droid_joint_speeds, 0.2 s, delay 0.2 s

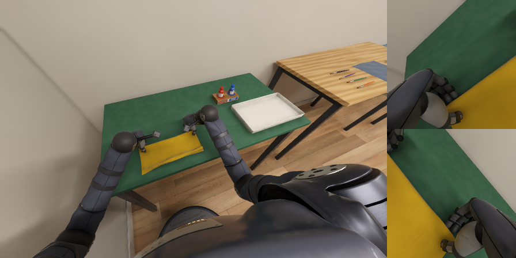R joints 15 7 -9 111 -164 88 173, 523 -154 16, -1 0 -100, 93 37 -1, 21, tips 15 21 125, 21 59 126, 4 57 126, -13 57 122, -28 61 109. L joints 23 16 -37 112 5 -91 39, 512 91 16, -1 0 -100, -100 2 1, 24, tips 14 -20 125, 21 -60 125, 4 -59 125, -12 -61 121, -28 -61 109. Torso joints 667. Base. Head -20 52. Camera 119 -26 571, 58 -21 -79, -34 -94 0

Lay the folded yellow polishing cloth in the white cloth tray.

[0.05, -0.02, -0.01, -0.07, -0.02, -0.02, 0.00, 1.00, 0.000, 0.000, 0.000, 0.000, -0.015, 0.001, 0.000, -0.018, 0.000, 0.000, -0.018, -0.005, 0.004, -0.015, 0.000, 0.04, -0.01, 0.02, -0.06, 0.02, 0.03, -0.02, 0.97, 0.000, 0.000, 0.000, 0.000, 0.014, 0.000, 0.000, 0.015, 0.000, 0.000, 0.013, 0.000, 0.000, 0.015, 0.000, 0.000, 0.000, 0.000, 0.00, 0.00, 0.00]
